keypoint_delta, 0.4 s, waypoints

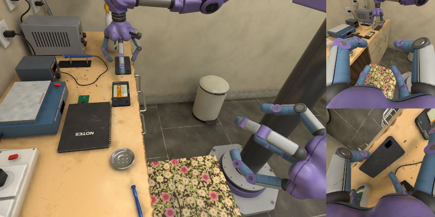R -164 473 842, 0 100 0, -99 0 -17, 86, tips 0 -53 179, 146 0 158, 0 53 179, -146 0 157. L 233 325 282, -52 28 81, 49 -68 55, 105, tips 0 63 179, 63 0 179, 0 -62 179, -62 0 179. Camera 1264, 5 68 73, 100 -8 0

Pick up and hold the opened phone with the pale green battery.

R518466346504500501495500499t500500500i501500499m500500499r500500500 L500500500498503497502497502t500500500i500500500m500500500r500500500
